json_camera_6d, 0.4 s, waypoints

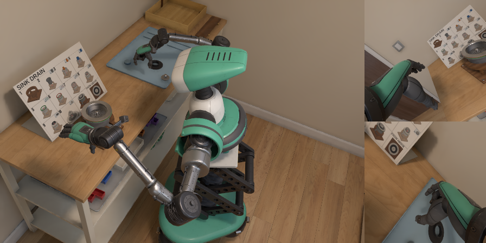R -217 -314 1832, -8 68 72, -97 -23 11, 43, tips 15 7 125, 15 87 126, 7 44 74, -10 40 66, -21 39 59. L -374 71 1221, -38 50 78, 77 64 -3, 96, tips 15 12 123, 21 -106 124, 4 -106 125, -13 -107 122, -28 -104 102. Base. Camera 1235, 10 -69 -72
{"right": {"position": [-0.217, -0.314, 1.832], "rotation": [-0.242, 0.693, -0.679, -0.967, -0.227, 0.113], "gripper": 0.043, "thumb": [0.015, 0.007, 0.125], "index": [0.015, 0.087, 0.126], "middle": [0.007, 0.044, 0.074], "ring": [-0.010, 0.040, 0.066], "little": [-0.021, 0.039, 0.059]}, "left": {"position": [-0.374, 0.071, 1.221], "rotation": [0.513, -0.589, 0.625, 0.769, 0.639, -0.029], "gripper": 0.096, "thumb": [0.015, 0.012, 0.123], "index": [0.021, -0.106, 0.124], "middle": [0.004, -0.106, 0.125], "ring": [-0.013, -0.107, 0.122], "little": [-0.028, -0.104, 0.102]}, "base": [0.000, 0.000, 0.000]}

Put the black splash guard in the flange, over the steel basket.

{"right": {"position": [-0.159, -0.381, 1.970], "rotation": [-0.436, 0.624, -0.649, -0.896, -0.369, 0.247], "gripper": 0.043, "thumb": [0.015, 0.007, 0.125], "index": [0.015, 0.087, 0.126], "middle": [0.007, 0.043, 0.073], "ring": [-0.010, 0.040, 0.065], "little": [-0.021, 0.039, 0.060]}, "left": {"position": [-0.373, 0.071, 1.221], "rotation": [0.512, -0.589, 0.625, 0.769, 0.639, -0.029], "gripper": 0.096, "thumb": [0.015, 0.012, 0.123], "index": [0.021, -0.106, 0.124], "middle": [0.004, -0.106, 0.125], "ring": [-0.013, -0.107, 0.122], "little": [-0.028, -0.104, 0.102]}, "base": [0.000, 0.000, -0.001]}
